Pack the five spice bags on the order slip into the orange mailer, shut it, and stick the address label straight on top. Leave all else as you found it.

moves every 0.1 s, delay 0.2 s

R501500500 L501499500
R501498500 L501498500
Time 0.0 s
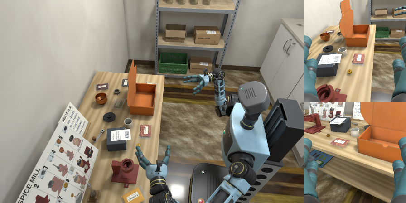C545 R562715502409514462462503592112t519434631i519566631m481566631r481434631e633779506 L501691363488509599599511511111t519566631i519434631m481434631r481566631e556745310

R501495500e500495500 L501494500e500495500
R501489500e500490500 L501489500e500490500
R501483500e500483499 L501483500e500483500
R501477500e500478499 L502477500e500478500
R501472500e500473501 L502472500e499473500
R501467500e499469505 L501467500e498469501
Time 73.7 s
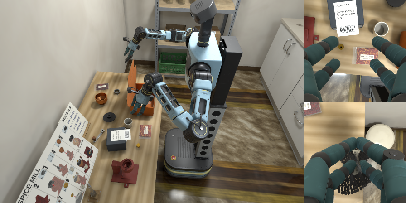C545 R450716595449586503507500600000t519497632i519507633m481511631r481495631e546690622 L478699433458591500500500600043t519530631i519470631m481469631r481530631e549682383

B496500500
B496501500
B496501500
B495500500
B495500500
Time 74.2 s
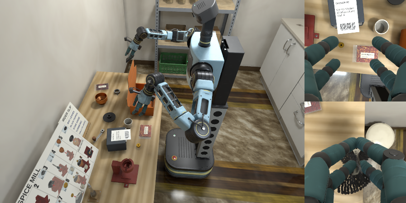C545 R453716595449586503507500600000t519497632i519507633m481512631r481495631e549690622 L480699433458591500500500600043t519530631i519470631m481469631r481530631e551682383

B495500499
B495501499
B494501500
B494501500
B494500500
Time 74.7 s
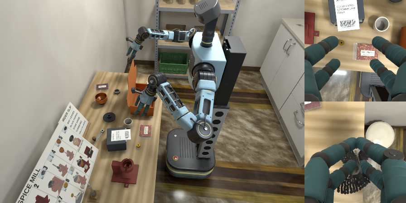C545 R456716595449586503507500600000t519497632i519507633m481512631r481495631e551690622 L483699432458591500500500600043t519530631i519470631m481469631r481530631e553682383

B495500499
B495500499
B495501500
B495501500
B495501500
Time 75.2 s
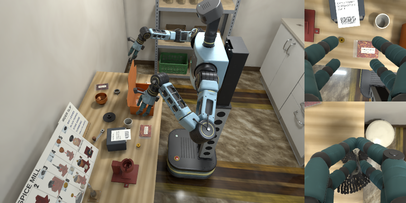C545 R459716595449586503507500600000t519497632i519507633m481512631r481495631e555690621 L485699432458591500500500600043t519530631i519470631m481469631r481530631e556682382

B495500500
B495500500
B496500499
B496500499
B497500500
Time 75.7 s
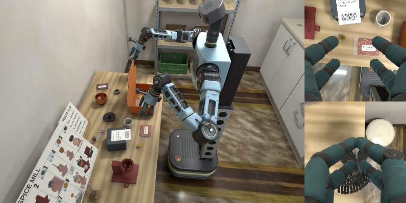C545 R461716594449586504507500600000t519497632i519507633m481512631r481495631e557690621 L488699431458591500500500600043t519530631i519470631m481469631r481530631e559682382

B497501500
B497501500
hold
B498500500
hold
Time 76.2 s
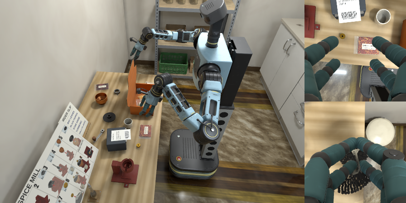C545 R463716594449586504507500600000t519497632i519507633m481512631r481495631e559690620 L490699431458591500500500600043t519530631i519470631m481469631r481530631e560682381

B498500500
hold
hold
hold
hold
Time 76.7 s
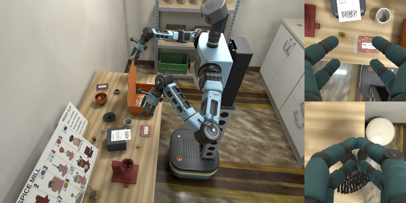C545 R464716594448586504507500600000t519497632i519507633m481511631r481494632e560690620 L491699431458591500500500600043t519530631i519470631m481469631r481530631e561682381

B499500500
hold
B498500500
B497500500
B497500499
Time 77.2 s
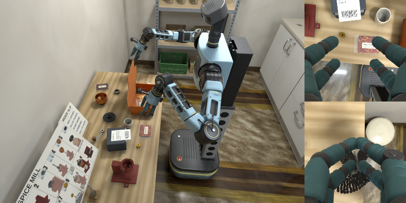C545 R464716594449586504507500600000t519497632i519507633m481511631r481494632e560690620 L491699431458591500500500600043t519530631i519470631m481469631r481530631e562682381

B497501499
B496501500
B496500500
B496500500
B496500500
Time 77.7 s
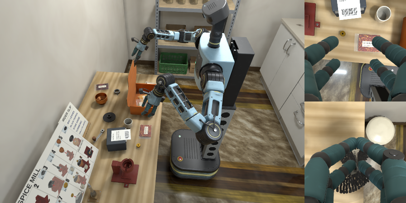C545 R466716593449586504507500600000t519497632i519507633m481510630r481493632e562690620 L492699431458591500501500600043t519530631i519470631m481469631r481530631e563682381

B495501500
B495501499
B495500499
B495500500
B495500500
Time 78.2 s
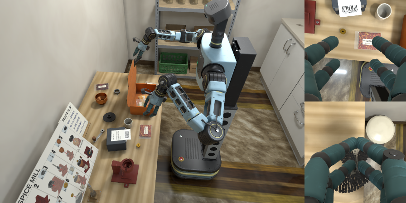C545 R469716593449586504507500600000t519497632i519507633m481510630r481493632e565690620 L495699431458591500501500600043t519530631i519470631m481469631r481530631e565682380

B494501500
B494501500
B494501500
B495500499
B495500499
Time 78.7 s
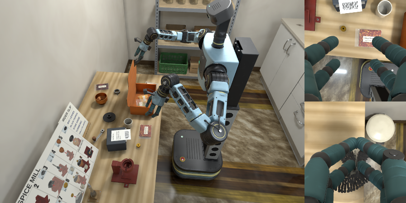C545 R472716593449586504507500600000t519497632i519507633m481509630r481493632e568690619 L498699430458591500501500600043t519530631i519470631m481469631r481530631e568682380

B495500500
B495501500
B495501500
B495501499
B495500500
